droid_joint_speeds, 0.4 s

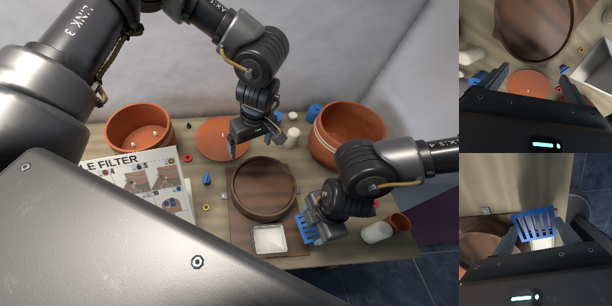R joints 89 8 -123 121 -61 -17 71, 356 -105 98, 0 0 -100, -79 -62 0, 77. L joints 103 16 -121 112 -60 2 54, 460 132 192, 0 0 -100, -77 64 0, 102. Torso joints 734. Base. Head 26 57. Camera 113 31 716, 49 23 -84, 43 -90 0

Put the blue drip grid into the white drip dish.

[0.09, -0.35, 0.05, 0.11, -0.03, 0.05, -0.91, 0.33, -0.01, 0.00, -0.01, -0.01, 0.01, -0.01, -0.01, 0.07, 0.006, 0.000, 0.000, 0.000, 0.00, 0.00]
